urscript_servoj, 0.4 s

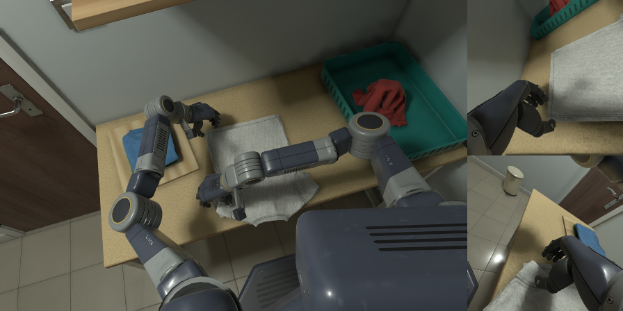R joints 3 72 -91 89 63 -55 15, 382 161 852, -1 -3 -100, 27 96 -4, 44, tips 15 17 124, 21 76 125, 4 77 125, -13 77 121, -28 79 110. L joints 23 72 -71 42 96 -66 -58, 652 128 851, 0 -1 -100, -40 92 -1, 42, tips 15 -19 124, 21 -75 125, 4 -75 125, -12 -76 122, -27 -78 109. Torso joints 535. Base. Camera 86 115 1687, 46 -5 -88, -26 -96 -9
servoj([0.0568, 1.2548, -1.5834, 1.5579, 1.1055, -0.9593, 0.2616]) # right
rq_move(138) # right
set_thumb([0.015, 0.017, 0.124]) # right
set_index([0.021, 0.076, 0.125]) # right
set_middle([0.004, 0.077, 0.125]) # right
set_ring([-0.013, 0.077, 0.121]) # right
set_little([-0.028, 0.079, 0.110]) # right
servoj([0.4087, 1.2592, -1.2436, 0.7333, 1.6675, -1.1498, -1.0056]) # left
rq_move(145) # left
set_thumb([0.015, -0.019, 0.124]) # left
set_index([0.021, -0.075, 0.125]) # left
set_middle([0.004, -0.075, 0.125]) # left
set_ring([-0.012, -0.076, 0.122]) # left
set_little([-0.027, -0.078, 0.109]) # left
set_torso([0.535])
set_base([0.000, 0.000, 0.0000])

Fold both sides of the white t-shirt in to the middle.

servoj([0.0515, 1.1812, -1.6267, 1.5111, 1.0460, -0.8957, 0.2417]) # right
rq_move(139) # right
set_thumb([0.015, 0.018, 0.124]) # right
set_index([0.021, 0.077, 0.125]) # right
set_middle([0.005, 0.077, 0.125]) # right
set_little([-0.028, 0.080, 0.110]) # right
servoj([0.3824, 1.2121, -1.2643, 0.6669, 1.6898, -1.0961, -1.0797]) # left
set_thumb([0.015, -0.018, 0.124]) # left
set_ring([-0.012, -0.077, 0.122]) # left
set_base([0.000, 0.000, 0.0001])
